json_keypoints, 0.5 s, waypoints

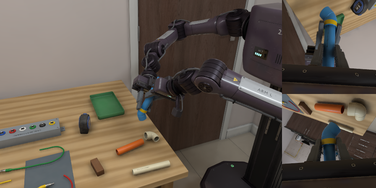R 604 -135 931, 52 67 -53, -83 25 -50, 31. L 577 -122 982, 22 -78 -58, 86 -13 50, 24. Camera 957 535 1407, -40 -78 -48, -89 46 0
{"right": {"points": [541.3, -215.4, 994.8, 624.9, -141.5, 943.7, 582.4, -128.6, 918.4]}, "left": {"points": [551.1, -28.3, 1051.9, 595.7, -125.4, 993.1, 558.3, -119.5, 971.3]}}

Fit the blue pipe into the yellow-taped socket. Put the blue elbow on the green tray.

{"right": {"points": [529.1, -210.4, 997.2, 608.0, -135.1, 946.2, 591.8, -127.6, 936.3]}, "left": {"points": [544.1, -26.8, 1037.2, 590.0, -121.0, 977.9, 572.8, -120.9, 967.8]}}
